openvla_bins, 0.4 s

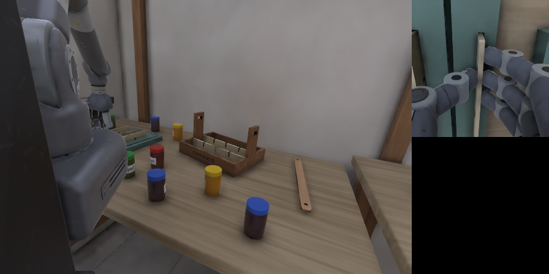R -474 -28 923, -12 92 37, -84 -30 46, 0, tips 0 -13 176, 30 10 178, 0 10 179, -30 10 178. Base. Camera 364, 5 -94 -33

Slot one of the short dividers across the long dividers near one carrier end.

138 96 104 128 130 129 0 128 128 128 128 128 128 128 128 128 128 127 127 128 128 128
